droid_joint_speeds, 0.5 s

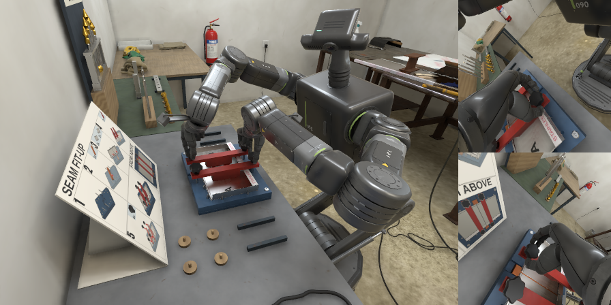R joints 125 -2 -111 65 98 -112 144, 566 -41 901, 0 -1 -100, 8 -100 1, 36, tips 17 22 124, 24 72 126, 6 72 125, -10 43 56, -22 42 51. L joints 111 41 -83 117 119 -66 -31, 376 41 900, 0 0 -100, 27 96 0, 35, tips 15 -22 124, 24 -72 125, 6 -73 125, -11 -43 56, -22 -42 50. Torso joints 147. Base. Camera 677 658 1353, -28 -79 -55, -95 32 2

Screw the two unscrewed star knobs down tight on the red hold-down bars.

[0.07, 0.47, 0.11, 0.87, -0.60, 0.68, -1.02, 0.52, -0.002, -0.006, 0.000, 0.000, 0.011, 0.000, 0.000, 0.008, 0.000, 0.001, -0.004, 0.012, 0.001, -0.005, 0.014, 0.75, 0.05, -0.71, 0.54, -1.04, 0.51, 2.37, 0.52, 0.000, 0.009, 0.000, 0.000, -0.010, 0.000, 0.000, -0.010, 0.000, 0.001, 0.006, 0.018, 0.001, 0.003, 0.012, 0.006, 0.000, 0.000, 0.000]
